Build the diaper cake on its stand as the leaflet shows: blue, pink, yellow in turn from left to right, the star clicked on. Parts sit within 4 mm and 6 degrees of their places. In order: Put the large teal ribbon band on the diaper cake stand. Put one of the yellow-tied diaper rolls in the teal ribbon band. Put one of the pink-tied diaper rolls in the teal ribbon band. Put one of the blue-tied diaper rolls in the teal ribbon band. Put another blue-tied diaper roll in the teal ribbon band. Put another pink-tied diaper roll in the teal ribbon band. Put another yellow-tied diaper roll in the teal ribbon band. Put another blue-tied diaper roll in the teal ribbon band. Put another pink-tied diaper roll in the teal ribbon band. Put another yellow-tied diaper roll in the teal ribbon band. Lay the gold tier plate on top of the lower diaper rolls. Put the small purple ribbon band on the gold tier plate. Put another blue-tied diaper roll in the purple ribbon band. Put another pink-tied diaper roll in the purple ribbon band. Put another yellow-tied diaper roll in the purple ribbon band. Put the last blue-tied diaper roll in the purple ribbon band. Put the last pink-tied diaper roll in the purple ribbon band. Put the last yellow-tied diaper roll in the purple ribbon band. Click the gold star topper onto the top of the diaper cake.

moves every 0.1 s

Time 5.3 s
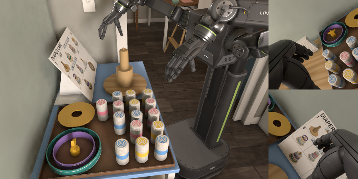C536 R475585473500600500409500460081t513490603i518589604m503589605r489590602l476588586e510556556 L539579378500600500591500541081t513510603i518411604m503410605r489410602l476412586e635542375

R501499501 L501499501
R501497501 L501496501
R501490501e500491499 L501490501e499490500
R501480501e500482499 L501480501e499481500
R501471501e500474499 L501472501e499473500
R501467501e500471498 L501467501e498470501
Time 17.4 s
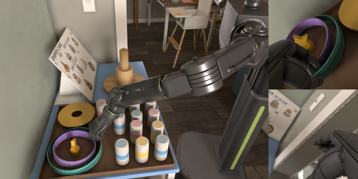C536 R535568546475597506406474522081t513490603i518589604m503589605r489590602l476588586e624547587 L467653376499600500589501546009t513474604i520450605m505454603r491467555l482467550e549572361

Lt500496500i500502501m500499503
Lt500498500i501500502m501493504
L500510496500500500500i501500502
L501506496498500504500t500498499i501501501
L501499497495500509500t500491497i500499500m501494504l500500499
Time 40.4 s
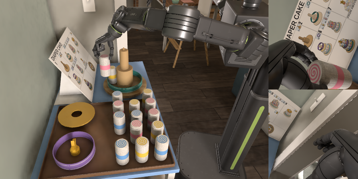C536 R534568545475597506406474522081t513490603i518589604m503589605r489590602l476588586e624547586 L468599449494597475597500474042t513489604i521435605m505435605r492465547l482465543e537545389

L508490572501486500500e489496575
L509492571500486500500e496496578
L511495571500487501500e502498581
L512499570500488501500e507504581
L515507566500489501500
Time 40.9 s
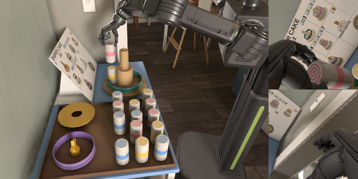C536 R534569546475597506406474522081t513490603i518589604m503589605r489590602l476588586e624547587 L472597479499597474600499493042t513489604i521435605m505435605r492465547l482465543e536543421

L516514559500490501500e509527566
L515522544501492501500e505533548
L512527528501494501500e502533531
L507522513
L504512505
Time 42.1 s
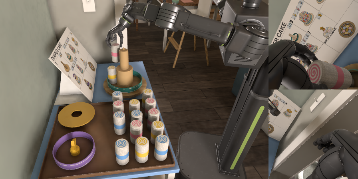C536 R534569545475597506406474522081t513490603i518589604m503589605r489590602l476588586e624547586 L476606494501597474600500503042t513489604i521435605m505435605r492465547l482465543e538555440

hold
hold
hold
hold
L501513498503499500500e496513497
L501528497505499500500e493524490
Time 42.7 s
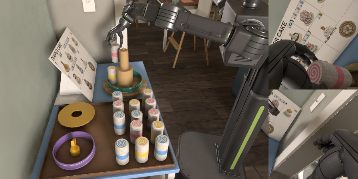C536 R534568546475597506406474522081t513490603i518589604m503589605r489590602l476588586e624547587 L476607494501597475600500503042t513489604i521435605m505435605r492465547l482465543e537555439

L501543497e493534491
L501549497e495540495
L502547498e497538500
L502542499e501532502
L501534499e502524505
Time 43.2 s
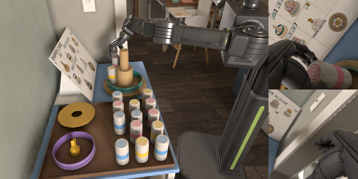C536 R534569545475597506406474522081t513490603i518589604m503589605r489590602l476588586e624548586 L476625493501598479600500504042t513489604i521435605m505435605r492465547l482465543e535569436

L500529498e503519504
L499523497i498507499r500499500e503517503
L499517497e502516503
L500510497
hold
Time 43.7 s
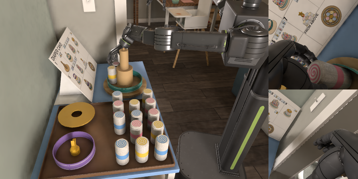C536 R534569545475597506406474522081t513490603i518589604m503589605r489590602l476588586e624547586 L476634493501598479600500504042t513489604i520435605m505435605r492464547l482465542e536575437

hold
hold
hold
L500501499t500491499i499505499m501504499
Lt500497500i500502500m500502500
Lt500501500i500499500m500499500
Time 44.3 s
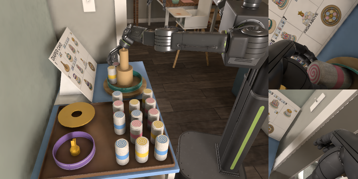C536 R534568545475597506406474522081t513490603i518589604m503589605r489590602l476588586e624547586 L476635493501598479600500504043t513490604i520434605m505435605r492464547l482465542e536576437

Li500498500m500498500
L501496498t501501500i500498500m500498500
L501490498t500502500i500497500m500498500
L501482498t500505500i500494500m500494500r500501501l500500501
L501477498t500507500i500492500m500491500r500502503
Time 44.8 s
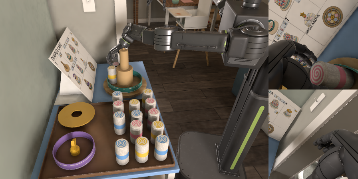C536 R534569545475597506406474522081t513490603i518589604m503589605r489590602l476588586e624547586 L475632493501598479600500504052t513494604i520429605m505429605r492465548l482465543e535575437

L497471497501501500500t500505500r500501505l500501503e498480498
Re499500500 L492466494500503500500r500501504l501503504e498472497
L483464484500506500500l501502505e497468489
L477465474499508500500r500500502l500500503
L477472460499509500500r500500502l500500502
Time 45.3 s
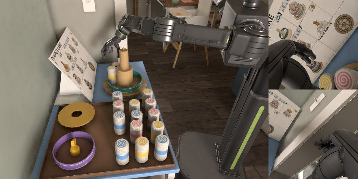C536 R534568546475597506406474522081t513490603i518589604m503589605r489590602l476588586e624547587 L470619488499598478600500497061t513498604i520424605m505424605r492466553l482467548e534564433

L482480450499510500500
L493488440499512500500r500500502l500500501
L503495434499513500500l500500501e496487424
L513500432499514500500e502488420
L520505432499515500500
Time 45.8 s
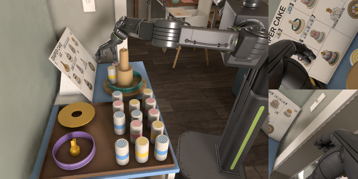C536 R534569545475597506406474522081t513490603i518589604m503589605r489590602l476588586e624547587 L468615464494597477598501480061t513498604i520424605m505424605r492466555l482467550e531558407

L524508433499515500500
L526511434499514499500
L527515434499513499500
L526519436499513499500
L523525443499512500500
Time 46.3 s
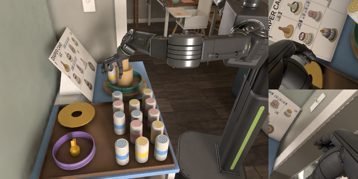C536 R534568545475597506406474522081t513490603i518589604m503589605r489590602l476588586e624547587 L477620440490597478593501463061t513498604i520424605m505424605r492466555l482468550e539559376

L520529452499510500500
L514532467499507500500
L508531481499505499500
L504522492
L502512497
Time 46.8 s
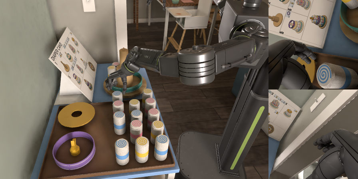C536 R534568545475597506406474522081t513490603i518589604m503589605r489590602l476588586e624547587 L482632427488597478588500453061t513498604i520424605m505424605r492466555l482468550e546565364

L501504499500500500500
hold
hold
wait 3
L501499501
hold
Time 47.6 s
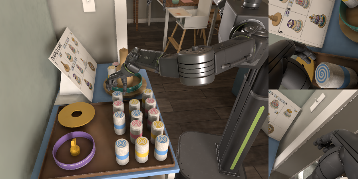C536 R534568545475597506406474522081t513490603i518589604m503589605r489590602l476588586e624547587 L482633427488597478588500453061t513498604i520424605m505424605r492466555l482468550e546566364

hold
hold
L501508500t500496500i500504500m500503500
L501516500t500491500i500510500m500508500
L501517499t500488500i500511500m500512500
L501511499t500495500i500502500m500502500
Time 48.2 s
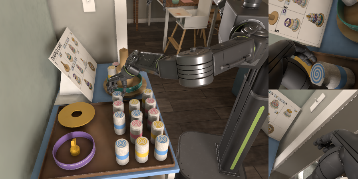C536 R534568545475597506406474522081t513490603i518589604m503589605r489590602l476588586e624547587 L482636427488597478588500453046t513490604i520433605m505431605r492466555l482468550e545568365

L501505499t500491499i500504500m500503499r500500498l501499498
L501500500t501488499i499505500m500504499
L501491500i499506500r500500497
L501480500499501500500t501489499i499508499m500506499l500500498
L501464499t500488498m500507499r500500498e503482497
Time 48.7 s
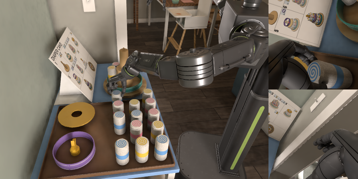C536 R534568545475597506406474522081t513490603i518589604m503589605r489590602l476588586e624547587 L482635427488597477588500453042t513487604i520433605m505432605r492466552l482467548e545567365

L501452501500501500500r500500498l500500498e504476497
L499447507500501500500r500500498l500500498e502477500
L496450516500501500500e496479509
L490455531500502500500m500505499r500500498l500499498e487480523
L486460545
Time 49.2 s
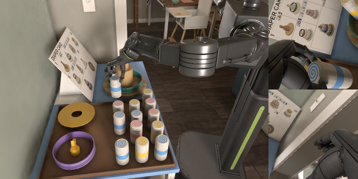C536 R534568545475597506406474522081t513490603i518589604m503589605r489590602l476588586e624547587 L480616431487597477587500451042t512488604i520434605m505433605r492466550l482466545e545559366

L484465556500502500500
L484469562r500499499l500499499
L486472566500502500500
L488474567500502501500e481488562
L491476568e485489564
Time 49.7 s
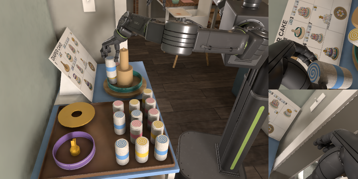C536 R534569545475597506406474522081t513490603i518589604m503589605r489590602l476588586e624547587 L474605453488597477586499449042t512488604i520434605m505433605r492465548l482465543e536553387

L495479569500502501500t501488498r499499499e489491565
L500481570501502501500e493494565
L506484569501502501500e497497563
L516490565501502501500e501498556
L525497559e503499549
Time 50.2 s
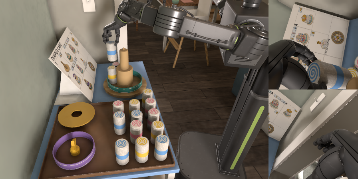C536 R534569546475597506406474522081t513490603i518589604m503589605r489590602l476588586e624547587 L473597484487597478585499447042t513488604i520434605m505433605r491465547l482465543e533550413

L533507547500502501500
L537515534
L533524520
L525527510501501500500
L515522503
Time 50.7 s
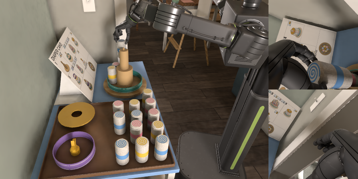C536 R534568545475597506406474522081t513490603i518589604m503589605r489590602l476588586e624547587 L486603498486596478584500446042t513488604i520434605m505433605r491465547l482465543e533551422

L508513500
hold
hold
hold
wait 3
L501499498
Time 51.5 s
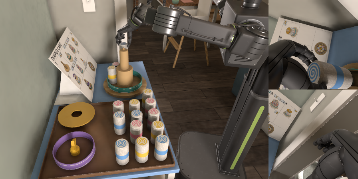C536 R534569545475597506406474522081t513490603i518589604m503589605r489590602l476588586e624547587 L488607498486597478584500445042t513488604i520434605m505433605r491465547l482465543e533553422

hold
hold
L501499498
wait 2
L501512498501500501500
L502526499502500502500
L502541499e497520502
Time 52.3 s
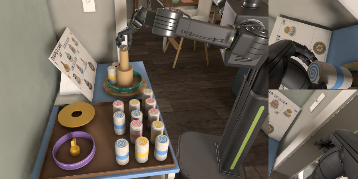C536 R534568545475597506406474522081t513490603i518589604m503589605r489590602l476588586e624547587 L488611498485597479584501445042t513488604i520434605m505433605r491465547l482465543e533554421

L502548499e497524505
L501547498e498522506
L501541498
L500534499
L500529499
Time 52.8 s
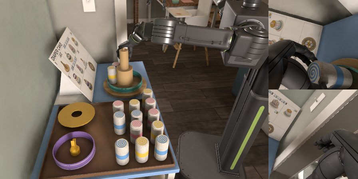C536 R534569546475597506406474522081t513490603i518589604m503589605r489590602l476588586e624547587 L488628498484597480584502445042t513488604i520434605m505433605r491465547l482465543e532563423

L499523499
L499517498
L499510499
hold
hold
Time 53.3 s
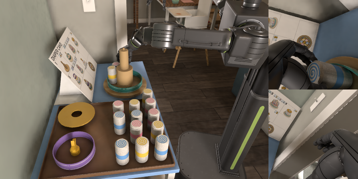C536 R534568545475597506406474522081t513490603i518589604m503589605r489590602l476588586e624547587 L487634498484597480584502445042t512488604i520434605m505433605r491465547l482465543e532567424

hold
L501501498t501491499i500505499m500504499
Lt500497500i500502500m500501500
Lt500501500i500499500m500499500
Lt500501500i500499500m500499500
L500496499t500502500i500498500m500498500
L500490499t500502500i500497500m500498500
L501482499t500506500i500494500m500494500r500500501l500501501
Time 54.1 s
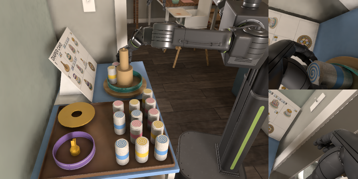C536 R534569546475597506406474522081t513490603i518589604m503589605r489590602l476588586e624547587 L487634498484597480584502445047t512491604i520432605m505430605r491465547l482465543e532567424

L502477499t500507500i500493500m500493500r500501504l500500502
L504469498501501500500i500494500m500495500r500501503l500501503
L508461497501502499500r500501505e500478492
L516452492501503499500l501502504e501470483
L526446486502504498500m501500500r500500504e502465474
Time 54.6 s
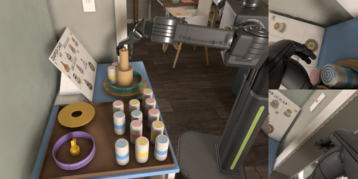C536 R534569546475597506406474522081t513490603i518589604m503589605r489590602l476588586e624547587 L489621498484597481583502444061t512497604i520424605m505424605r491466553l482466547e532560420

L532446475502505498500r500500502e503466463
L533449464502505497500r500500502l500500502e505470452
L528458451502504497500e508476442
L521467441502504497500e511484435
L512478433502503497500e515492429
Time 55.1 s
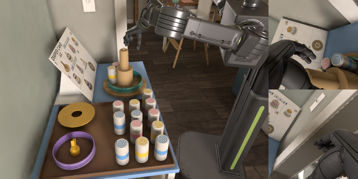C536 R534569545475597506406474522081t513490603i518589604m503589605r489590602l476588586e624547587 L500602484485598486579503439061t512498604i520424605m506424605r491466556l482467550e534548400

L504488428503503496500e519501427
L498497426503502496500e523508428
L494504426503501496500e526514433
L490509426502500496500e529517438
L488512427502499496500e531521443
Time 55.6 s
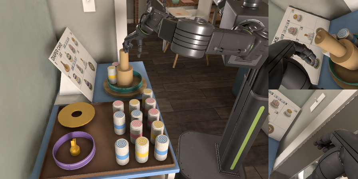C536 R534568545475597506406474522081t513490603i518589604m503589605r489590602l476588586e624547587 L500600458489599490577502437061t512498604i520424605m506424605r491466556l482467550e543551372

L487516428503497496500e533521449
L487518429503496497500e534522454
L487521430503495497500e534520460
L487522431503495497500
L487525432503494497500
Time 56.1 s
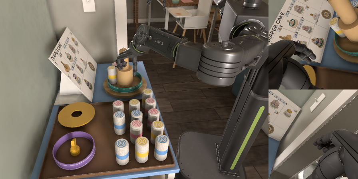C536 R534568545475597506406474522081t513490603i518589604m503589605r489590602l476588586e624547587 L495607429494600494580501440061t512498604i520424605m506424605r491466556l482467550e557559353

L487527433503494497500
L487529434503493497500
L488531435503493498500
L489535440502493498500
L490537448502493499500
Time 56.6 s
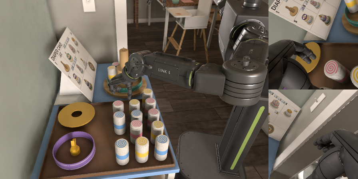C536 R534568545475597506406474522081t513490603i518589604m503589605r489590602l476588586e624547587 L489620400499600499585500448061t512498604i520424605m506424605r491466556l482467550e568566344

L493537463501494499500
L496534478
L499523490
L500512497500499500500
hold
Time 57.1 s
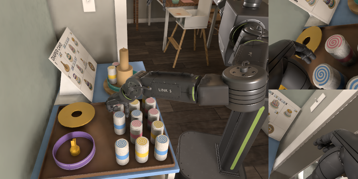C536 R534568545475597506406474522081t513490603i518589604m503589605r489590602l476588586e624547587 L487633390500600500588500452061t512498604i520424605m506424605r491466556l482467550e570569343

hold
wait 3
L501499501
L501499502
hold
hold
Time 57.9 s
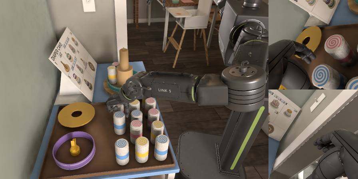C536 R534568545475597506406474522081t513490603i518589604m503589605r489590602l476588586e624547587 L487633391500600500588500453061t512498604i520424605m506424605r491466556l482467550e569569343

hold
hold
L501507500t500493500i500507500m500506500
L501515501t500487500i500512500m500511500e494500503
L501516501499500500500t500495500i500502500m500502500
Lt501491500i500503500m500503500r500500498l501500498
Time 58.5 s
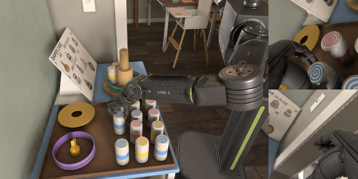C536 R534568545475597506406474522081t513490603i518589604m503589605r489590602l476588586e624547587 L487636391500600500588500453045t512489604i520432605m506431605r491466556l482467550e568569344

L501505500t500501500m500504500r501500500l501500500
L501500500i500501500
L501491500t500498500i500501500m499500500r500500501
L501480500500499501500t501490499i499503500m500499500r500500499l500500499
L501464500500498501500t501485498i499505499m500502499r500500497l500500498
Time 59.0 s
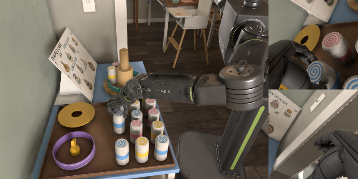C536 R534568545475597506406474522081t513490603i518589604m503589605r489590602l476588586e624547587 L487634391500600500588500453043t513487604i520432605m505431605r492466555l482467549e568569344

L501452501i499506500m500505499
L501443505500498500500i500508500m500507499r500500498l501500498
L500440511500498500500r500500498l501500498
L498443524500497500500r500500498
L496449537i499507499r500500498l500500498e481482513
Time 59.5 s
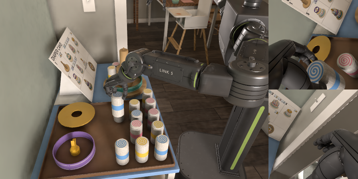C536 R534568545475597506406474522081t513490603i518589604m503589605r489590602l476588586e624547587 L486612396500600500590500456042t513487604i520432606m505432605r492466551l483467547e570565343

L494457550500497500500
L493464559500497500500t501488499m500505499r499500498l500500498
L492471564500496500500
L491477567500496500500r500500498l500499498
L490482569500496500500e461478543
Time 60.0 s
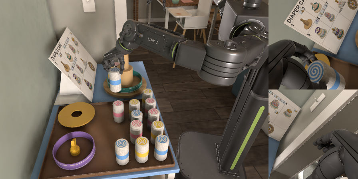C536 R534568545475597506406474522081t513490603i518589604m503589605r489590602l476588586e624547587 L482599420500600499592500461042t512487605i520432605m505432605r492466549l482467544e557557353

L490486570501496500500e462478548
L490489570501496500500r500499499l500499499
L491492570500496501500
L490497571500496501500
L490502570500496501500
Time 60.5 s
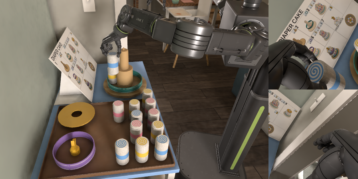C536 R534568545475597506406474522081t513490603i518589604m503589605r489590602l476588586e624547587 L478596445500600499594499466042t512487605i520432605m505432605r492465548l482465543e542550374

L491511567501496501500r499499499l500499500
L492518560501497501500e479505557
L494525546501497501500e485508545
L496528530
L499522515
